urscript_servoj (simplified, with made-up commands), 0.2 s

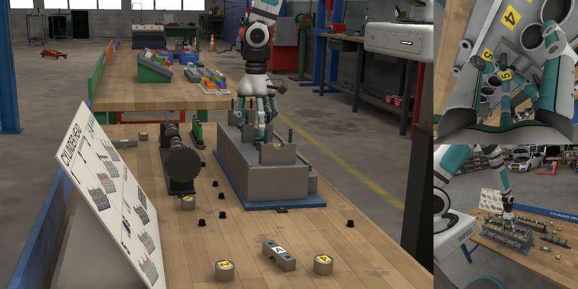R joints 13 43 120 0 17 6, 479 -93 137, 0 0 -100, 95 -32 0, 29, tips 0 -22 145, 89 -29 145, 13 18 145, -13 18 145, -89 -29 145. Torso joints 862. Base. Camera 816 1286 466, -16 -95 -26, -99 16 1
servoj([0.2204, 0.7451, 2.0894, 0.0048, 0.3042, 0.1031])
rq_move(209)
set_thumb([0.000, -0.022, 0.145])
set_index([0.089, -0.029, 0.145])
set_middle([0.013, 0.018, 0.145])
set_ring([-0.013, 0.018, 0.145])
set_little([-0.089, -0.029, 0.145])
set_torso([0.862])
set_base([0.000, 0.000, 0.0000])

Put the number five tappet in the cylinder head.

servoj([0.2206, 0.7657, 2.0828, 0.0049, 0.2898, 0.1026])
rq_move(233)
set_thumb([0.000, -0.005, 0.135])
set_middle([0.005, 0.005, 0.137])
set_ring([-0.004, 0.003, 0.136])
